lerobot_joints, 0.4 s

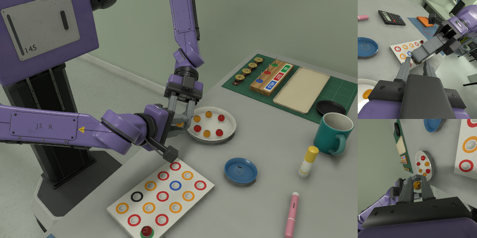R joints 89 24 78 71 141 50 0, 593 66 131, 1 88 -47, 1 -47 -88, 22. L joints 132 17 12 108 113 -46 -127, 577 77 123, 50 -78 -38, -71 -62 32, 37. Torso joints 695. Camera 954 -339 612, -51 56 -65, 74 67 0
{"right_j1.pos": 88.8, "right_j2.pos": 23.9, "right_j3.pos": 78.1, "right_j4.pos": 71.3, "right_j5.pos": 141.3, "right_j6.pos": 49.5, "right_j7.pos": -0.4, "right_grip.pos": 24, "left_j1.pos": 132.1, "left_j2.pos": 17.3, "left_j3.pos": 12.1, "left_j4.pos": 108.1, "left_j5.pos": 113.5, "left_j6.pos": -46.4, "left_j7.pos": -127.2, "left_grip.pos": 39, "t1.pos": 694.7}

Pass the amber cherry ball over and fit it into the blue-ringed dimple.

{"right_j1.pos": 88.7, "right_j2.pos": 25.1, "right_j3.pos": 78.8, "right_j4.pos": 70.7, "right_j5.pos": 139.9, "right_j6.pos": 50.1, "right_j7.pos": -4.8, "right_grip.pos": 13, "left_j1.pos": 137.1, "left_j2.pos": 21.7, "left_j3.pos": 7.2, "left_j4.pos": 114.7, "left_j5.pos": 110.7, "left_j6.pos": -48.7, "left_j7.pos": -127.9, "left_grip.pos": 39, "t1.pos": 694.7}
